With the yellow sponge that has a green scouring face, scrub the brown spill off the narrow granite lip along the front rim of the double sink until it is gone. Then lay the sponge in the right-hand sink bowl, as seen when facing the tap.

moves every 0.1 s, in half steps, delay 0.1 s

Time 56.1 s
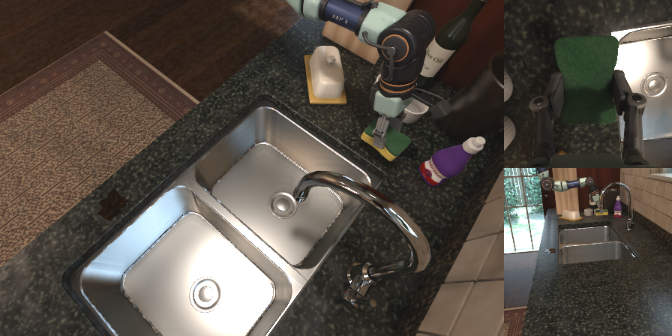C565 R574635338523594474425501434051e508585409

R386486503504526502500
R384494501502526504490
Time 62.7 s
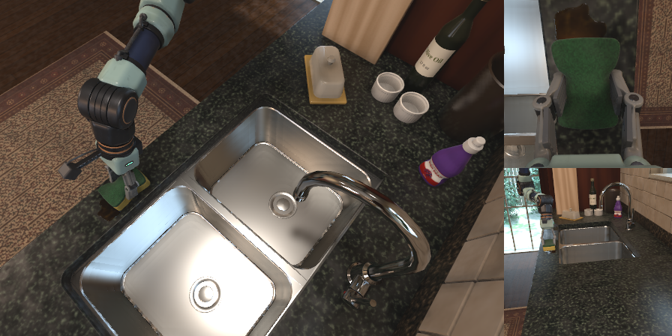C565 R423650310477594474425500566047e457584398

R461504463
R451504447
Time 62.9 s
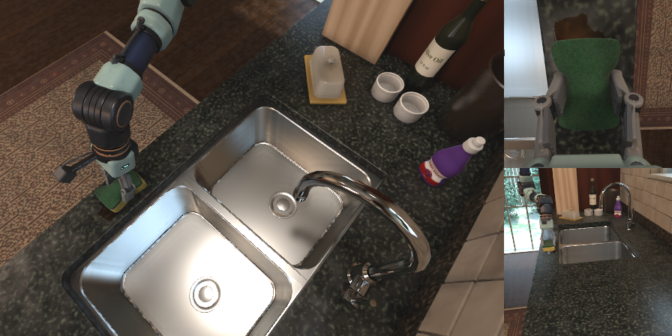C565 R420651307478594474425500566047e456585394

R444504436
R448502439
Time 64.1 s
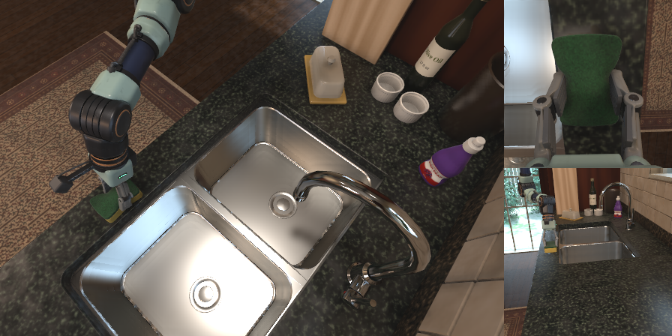C565 R422650305477594474425500566046e455585392

R515486526
R520468509500498500500
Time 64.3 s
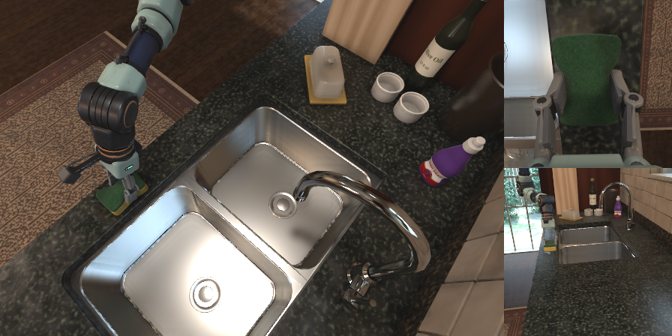C565 R424649309477594474425500566046e456584398

R534456491500492500500
R549456481500486500500
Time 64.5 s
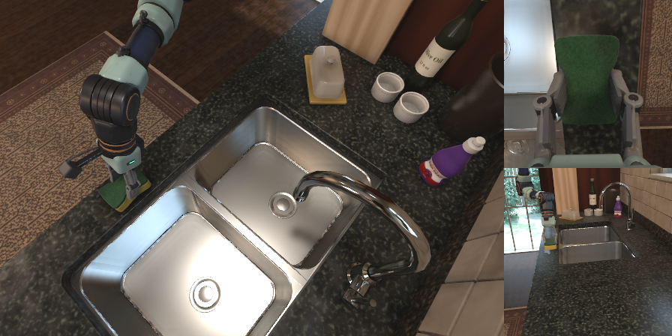C565 R426646309477594473425500566046e455584399

R561466476500482498500
R567480476500482498500
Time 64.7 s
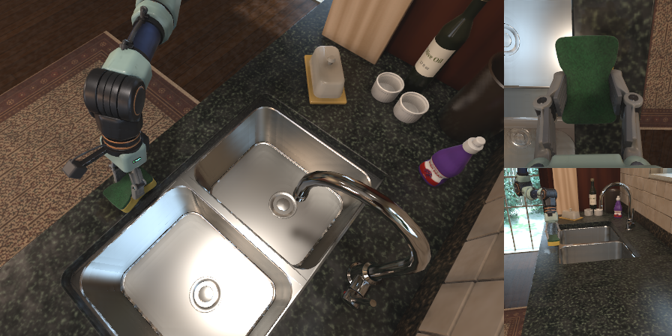C565 R433641306479594472420500560046e452584399

R569488476500482498500
R563492478500482498500
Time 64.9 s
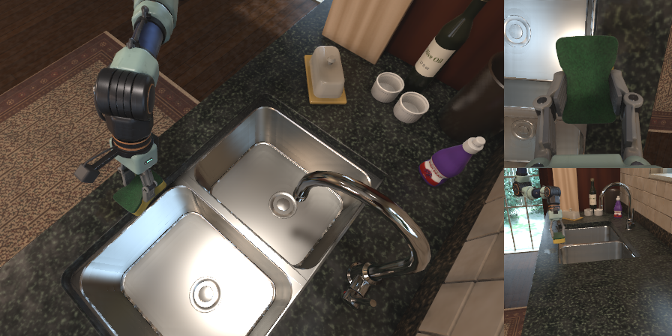C565 R439640304480594471417500556046e451584398

R555494479500486498500
R547496481500490500500
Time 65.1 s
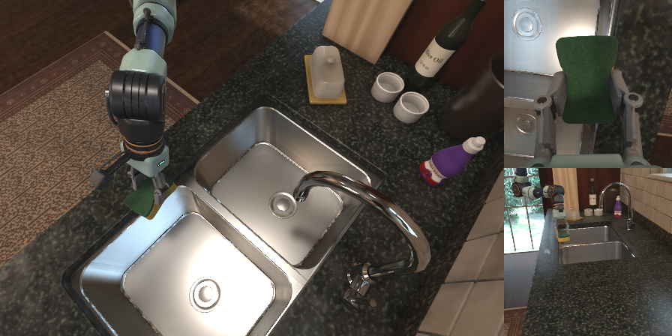C565 R445639302482594470414500551046e449584396

R530498489
hold
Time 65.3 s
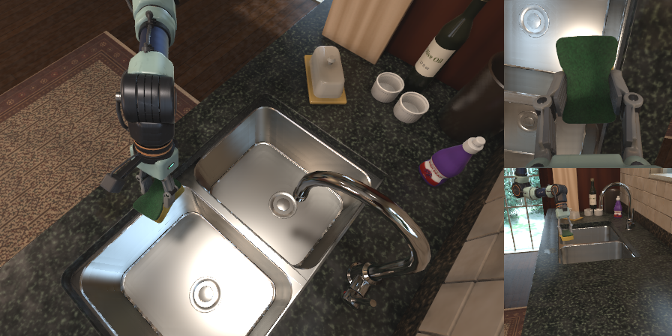C565 R449638300482593469413500549046e447585394

hold
R500500500500498498500
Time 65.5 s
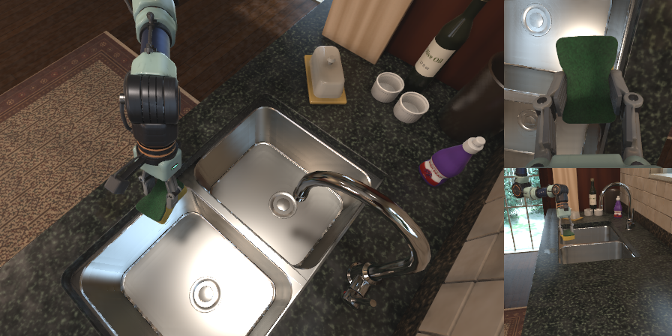C565 R450638300483594469413500549046e447585394

hold
hold
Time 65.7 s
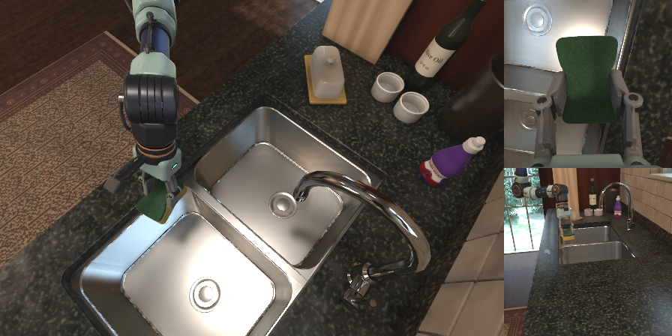C565 R450638300483594469412500548046e447585394

R501500476500498498500
R499500450502494496500
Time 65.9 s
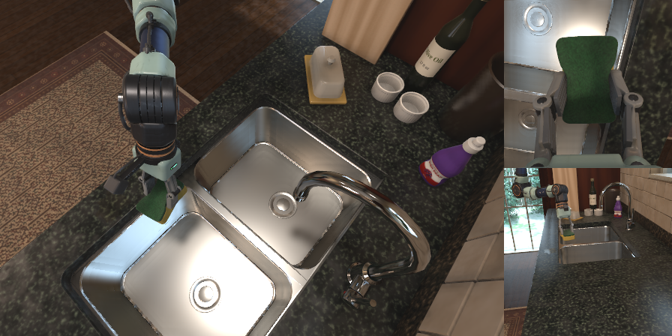C565 R450639299484594469412501548046e448585392

R500500422502488496500
R502504414500482496500
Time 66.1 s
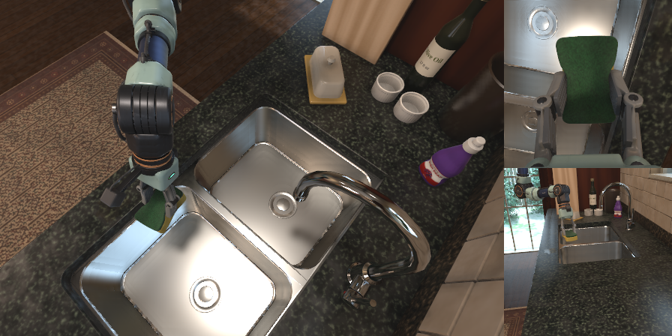C565 R450639291487594470410502544046e449586385

R503514402498478498500
R501526400498476500500
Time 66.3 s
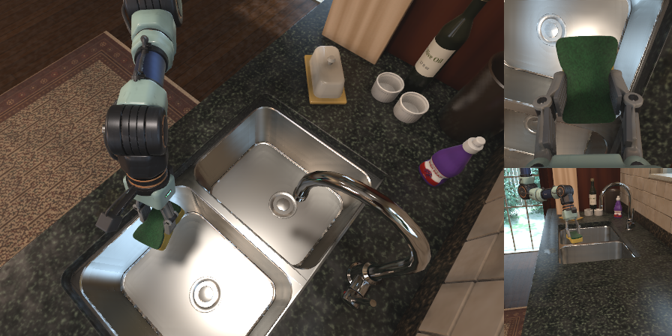C565 R450639284489594469408503539046e450587381

R501546402498476502500
R500562414498476504500
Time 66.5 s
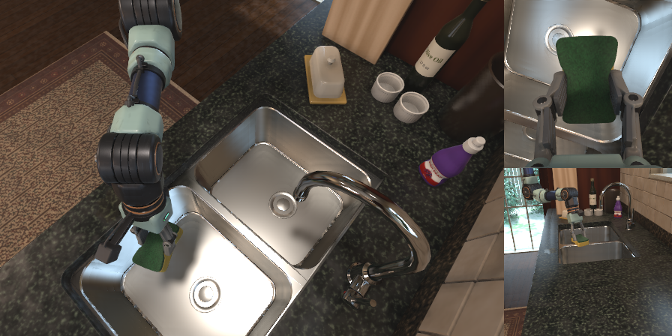C565 R450643273492594467405503531046e450587371

R502580434498480504500
R501588452498484504500
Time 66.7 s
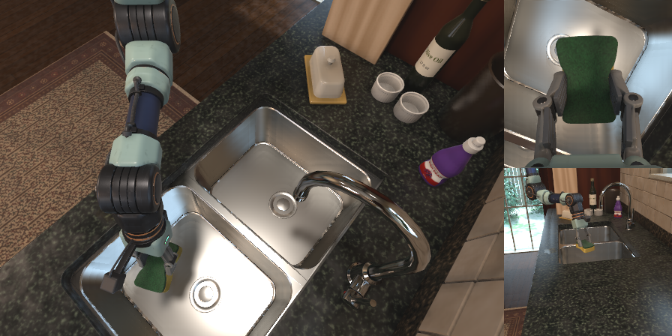C565 R450650265493594467403501523046e451586362

R501590472498490502500
R502584486
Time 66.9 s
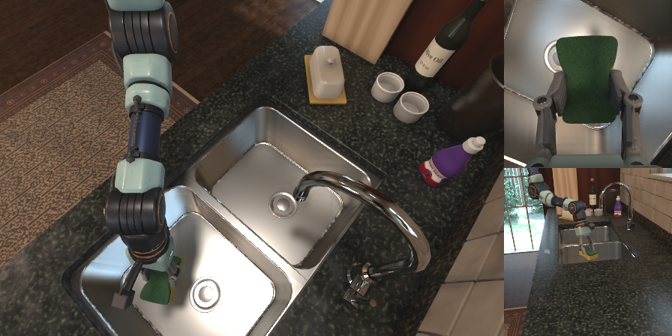C565 R450660260494594466402500519046e451585355

R502578496
R502570500
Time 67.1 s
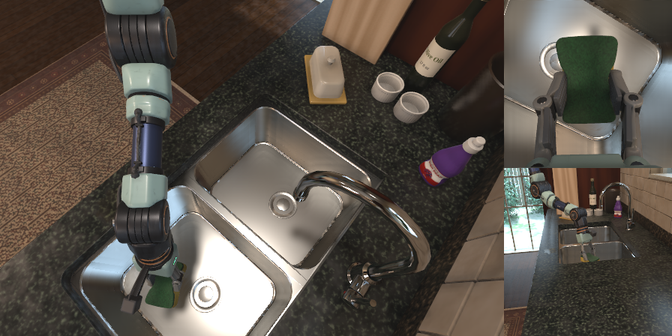C565 R450670259494594466402500518046e451583348

R500562502
R500550502
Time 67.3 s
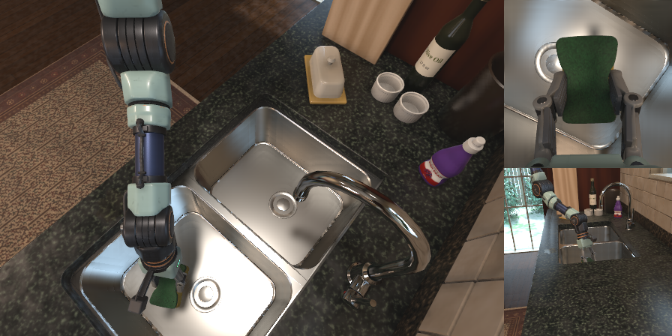C565 R450675259494594466402500518046e451582346

R500530502
hold
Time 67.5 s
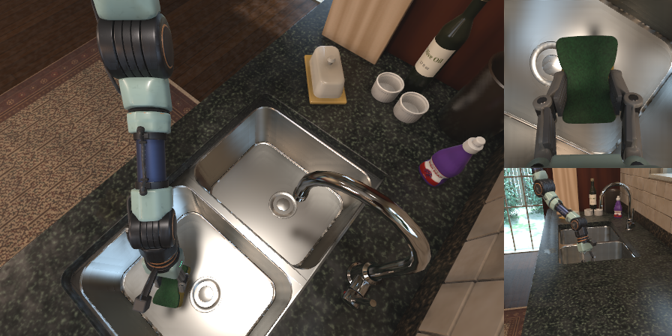C565 R450680259494594465402500518046e451580341

hold
hold
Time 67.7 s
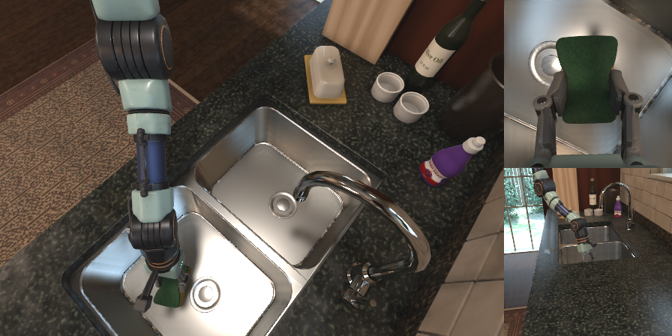C565 R450680259494594465402500518046e451580341

R500502500
R500510500e500508498
